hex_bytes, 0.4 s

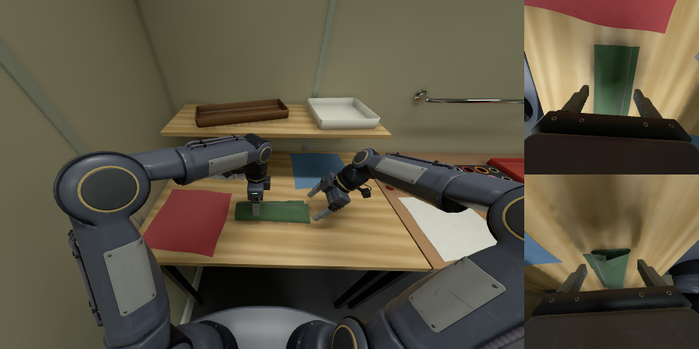R 182 495 384, -53 85 1, -3 0 -100, 94. L -20 487 393, -1 100 0, 2 0 100, 83. Base. Head 0 42. Camera 549, 0 67 74, 100 0 0

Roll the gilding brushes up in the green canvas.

6348118F9811B717FA2D680780A7FC800800800396800800800800800
